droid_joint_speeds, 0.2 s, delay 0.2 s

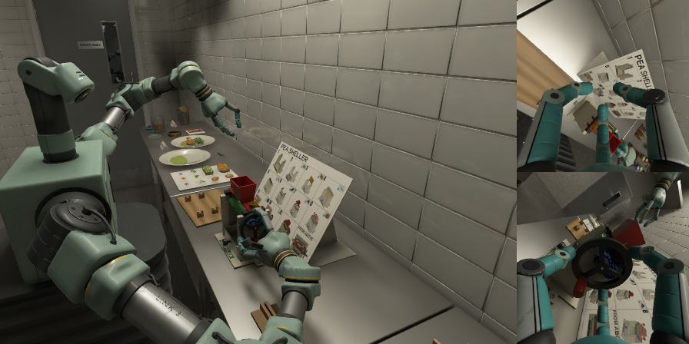R joints 54 50 -71 102 -31 49 131, 453 -51 140, -2 100 0, 87 2 49, 86, tips 0 -52 146, 44 25 147, -44 26 147. L joints 131 63 -104 109 -113 92 16, 527 333 327, 56 -11 -82, 83 -2 56, 36, tips 0 26 147, 22 -13 147, -22 -13 146. Torso joints 392. Base. Camera 152 -775 618, 37 85 -37, 92 -40 -2

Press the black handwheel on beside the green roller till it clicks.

[0.00, 0.00, 0.00, -0.01, 0.00, 0.01, -0.01, 0.30, 0.000, -0.025, 0.000, 0.029, 0.020, 0.000, -0.028, 0.017, 0.000, 0.00, 0.00, 0.00, 0.00, 0.00, 0.00, 0.00, 0.75, 0.000, 0.000, 0.000, 0.000, 0.000, 0.000, 0.000, 0.000, 0.000, 0.000, 0.000, 0.000, 0.00]
